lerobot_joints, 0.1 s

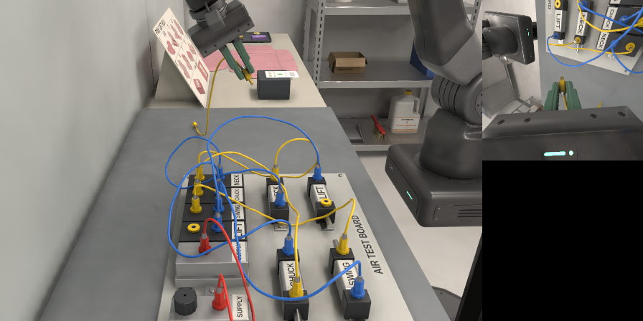R joints -14 40 59 -4 110 91, 545 40 274, -46 -19 -87, 85 18 -49, 12. Torso joints 454. Base. Camera 571 898 524, -2 -88 -47, -100 2 0
{"j1.pos": -14.2, "j2.pos": 40.4, "j3.pos": 59.4, "j4.pos": -4.2, "j5.pos": 109.6, "j6.pos": 90.7, "grip.pos": 11, "t1.pos": 454.1, "forward.pos": 0.0, "left.pos": 0.0, "turn_left.pos": 0.0}

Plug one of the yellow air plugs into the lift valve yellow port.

{"j1.pos": -20.2, "j2.pos": 44.5, "j3.pos": 53.1, "j4.pos": -5.5, "j5.pos": 109.2, "j6.pos": 103.5, "grip.pos": 0, "t1.pos": 454.0, "forward.pos": -0.2, "left.pos": -0.1, "turn_left.pos": 0.0}
